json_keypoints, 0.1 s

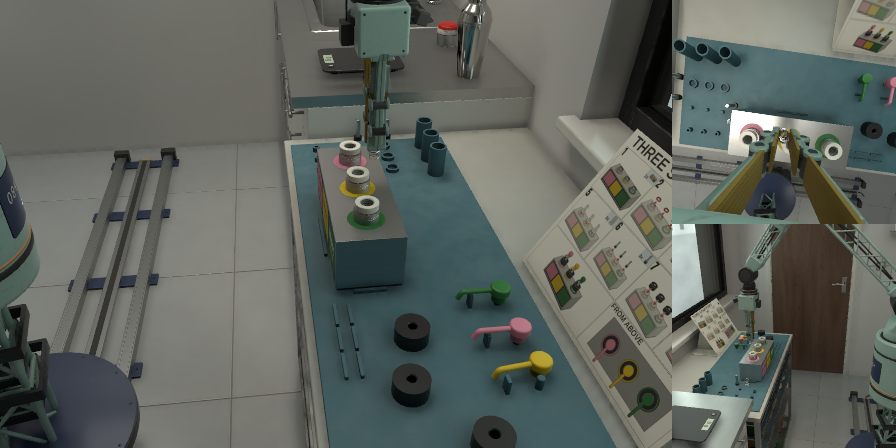R 787 -184 217, 2 0 -100, -20 -98 -1, 19. Base. Camera 413 -1088 716, 26 77 -58, 95 -31 0
{"arm": {"points": [784.1, -184.0, 336.5, 790.6, -164.8, 216.7, 783.0, -203.0, 216.5]}, "base": [0.0, 0.0, 0.000]}

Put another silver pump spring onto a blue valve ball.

{"arm": {"points": [757.2, -194.7, 340.2, 758.9, -184.7, 220.2, 754.9, -204.5, 220.2]}, "base": [0.0, 0.2, 0.000]}
